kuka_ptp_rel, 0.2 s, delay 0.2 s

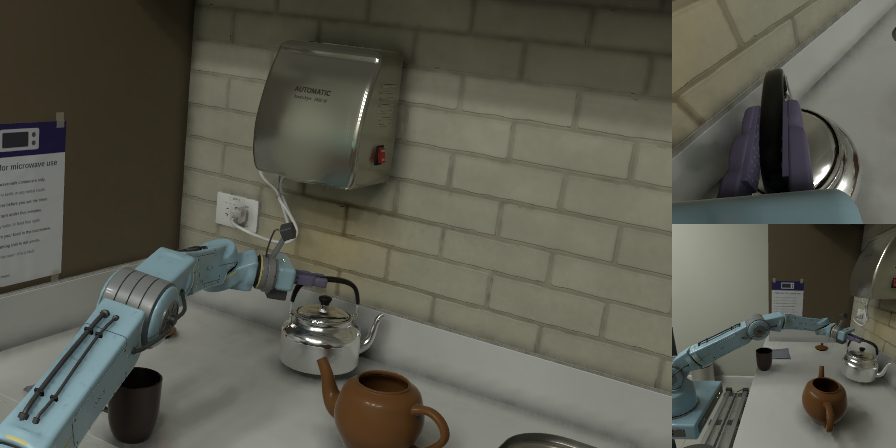R joints -12 58 10 43 -117 76 -103, 856 52 1055, 69 -71 -13, -71 -70 0, 15. Torso joints 401. Base. Camera -471 -737 1524, 84 49 -23, 52 -85 10

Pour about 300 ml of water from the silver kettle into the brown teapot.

PTP_REL {A1 -0.05, A2 -3.55, A3 -0.21, A4 4.53, A5 -0.51, A6 0.68, A7 1.06}
GRIP(0.0)
